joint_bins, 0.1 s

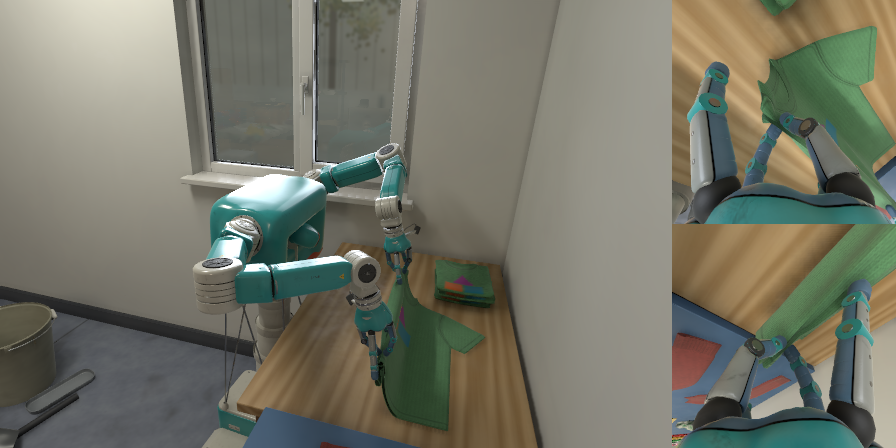R joints 74 86 -64 109 90 -76 38, 489 -382 949, 28 2 -96, 96 7 28, 0, tips 0 -5 123, 83 0 119, 0 8 123, -85 0 118. L joints 115 32 -95 99 -84 71 93, 460 21 948, 29 2 -96, 96 7 29, 0, tips 0 3 124, 75 0 122, 0 -11 124, -75 0 122. Torso joints 370. Base. Camera 624 -1112 1560, -31 87 -38, 94 34 3

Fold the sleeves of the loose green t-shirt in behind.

122 134 127 138 122 137 134 0 128 128 128 128 128 128 128 128 128 128 128 128 128 127 125 137 119 125 140 0 128 128 128 128 128 128 128 128 128 128 128 128 128 128 128 128
